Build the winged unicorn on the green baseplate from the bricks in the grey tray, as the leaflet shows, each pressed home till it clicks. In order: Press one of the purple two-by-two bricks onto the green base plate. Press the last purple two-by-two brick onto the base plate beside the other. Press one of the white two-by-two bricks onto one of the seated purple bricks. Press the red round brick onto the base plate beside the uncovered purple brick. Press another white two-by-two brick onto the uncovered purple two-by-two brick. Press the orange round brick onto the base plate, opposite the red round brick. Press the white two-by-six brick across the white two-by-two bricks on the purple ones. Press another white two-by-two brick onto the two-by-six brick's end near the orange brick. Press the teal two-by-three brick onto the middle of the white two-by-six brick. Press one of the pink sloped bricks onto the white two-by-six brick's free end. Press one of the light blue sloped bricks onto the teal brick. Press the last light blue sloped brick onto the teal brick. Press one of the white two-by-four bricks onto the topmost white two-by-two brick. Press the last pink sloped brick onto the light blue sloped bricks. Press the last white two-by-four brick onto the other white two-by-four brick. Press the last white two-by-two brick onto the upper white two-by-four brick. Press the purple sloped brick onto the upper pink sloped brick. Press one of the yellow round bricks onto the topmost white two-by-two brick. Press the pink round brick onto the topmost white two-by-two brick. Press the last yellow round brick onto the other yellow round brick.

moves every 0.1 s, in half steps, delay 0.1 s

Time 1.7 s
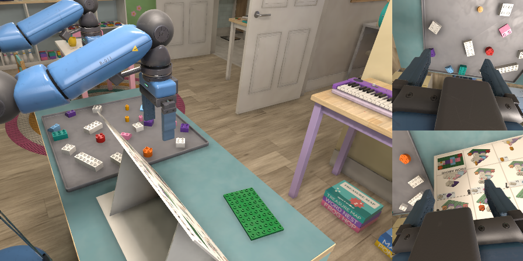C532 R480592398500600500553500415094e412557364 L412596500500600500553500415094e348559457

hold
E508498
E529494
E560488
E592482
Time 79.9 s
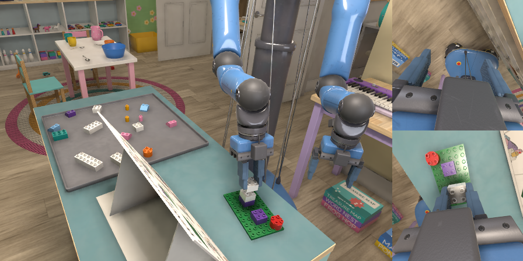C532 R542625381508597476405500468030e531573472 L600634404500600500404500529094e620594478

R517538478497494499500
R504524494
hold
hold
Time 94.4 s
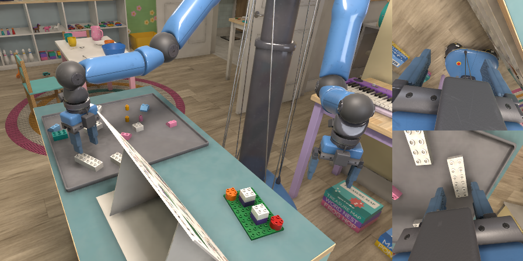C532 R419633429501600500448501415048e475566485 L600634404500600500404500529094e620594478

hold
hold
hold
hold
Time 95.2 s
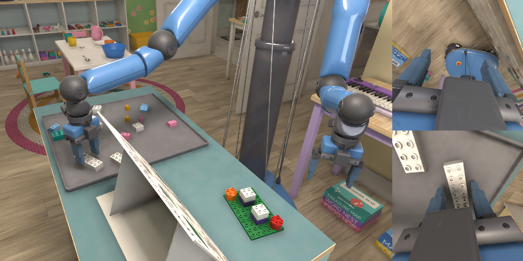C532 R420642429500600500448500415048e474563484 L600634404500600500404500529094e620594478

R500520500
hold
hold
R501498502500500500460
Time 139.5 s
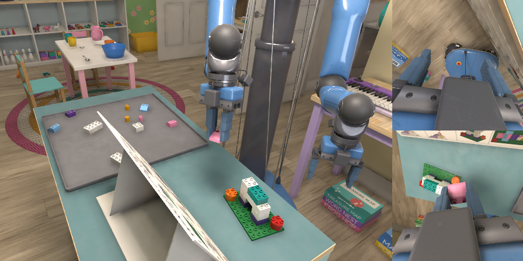C532 R517597397499597474422515560030e521581481 L600634404500600500404500529094e620594478

R537482468503466507500
R538480467503466507500
R537482468505464507500
R537482470507464506500
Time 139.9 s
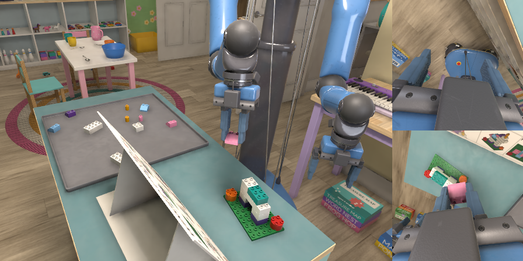C532 R527593389500597477406508534030e526573472 L600634404500600500404500529094e620594478

R537482470507464506500
R537482470507464506500
R535482470509466505500
R535482470511466506500
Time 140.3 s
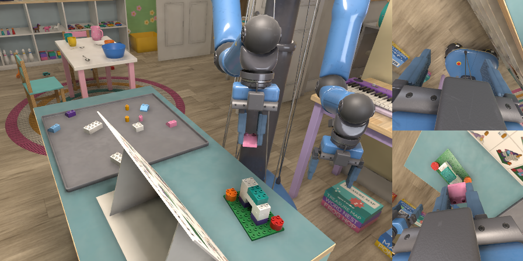C532 R535589382501599483400503507030e530564463 L600634404500600500404500529094e620594478

R535484470513466505500
R535488470512466504500
R535492470510468503500
R533496474510470503500
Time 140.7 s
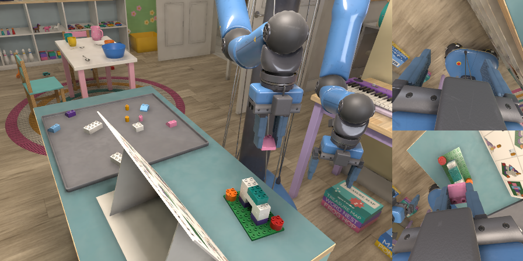C532 R543586375501600493402500480030e534550454 L600634404500600500404500529094e620594478

R523502482510476503500
R513508490507482501500
R506508498504490500500
R502502499
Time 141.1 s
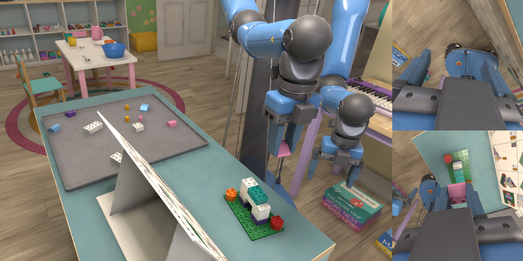C532 R548587372500600500407500464030e536540450 L600635404500600500404500529094e620594478

hold
hold
L500500500
R499506503e500510500 L500506500e500506500
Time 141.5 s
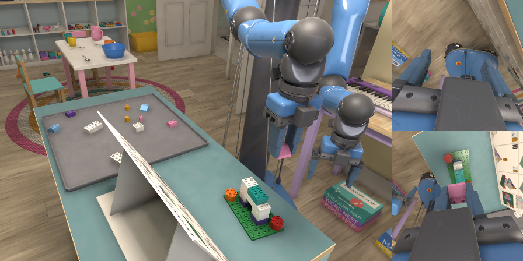C532 R548587372500600500407500464030e536539450 L600635404500600500404500529094e620594478

R499520503e500522500 L500518500e500520500
R500532500e500534500 L500532500e500534500
R499542498e500540500 L500542500e500542500
R500550500e500544500 L500550500e501544502
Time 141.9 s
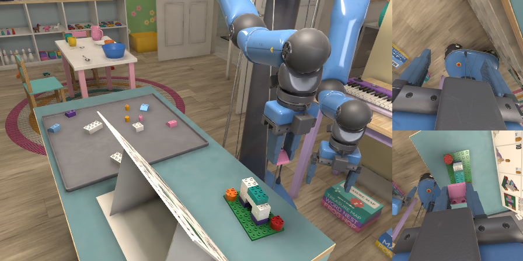C532 R548594372500600500407500464030e536546450 L600641404500600500404500529094e620601478

R500550500e501544502 L500550500e501542502
R501546502e500542500 L500546500e501540502
R501538502e500540500 L501538502e500540500
R500538500e500540500 L501538502e500540500
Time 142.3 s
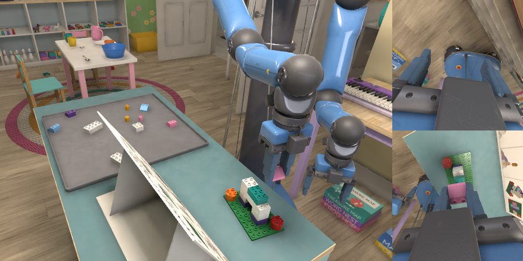C532 R548604372500600500407500464030e536553450 L600651403500600500404500529094e621608479

R500538500e500540500 L500540500e500540500
R500538500e500540500 L500538500e500540500
R500538500e500540500 L500538500e500540500
R500538500e500540500 L500536500e500540500
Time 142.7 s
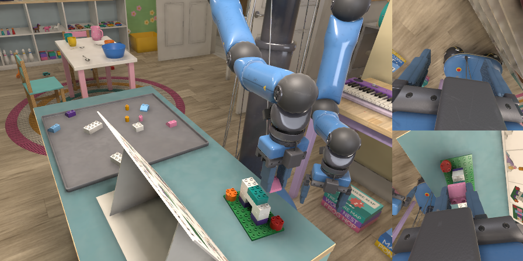C532 R548614372500600500407500464030e536565450 L600661403500600500404500529094e621619479

R500538500e500542500 L500538500e500540500
R500536500e500542500 L500536500e500540500
R500528500e500540500 L500528500e499540498
R501516502e500526500 L500516500e499526498
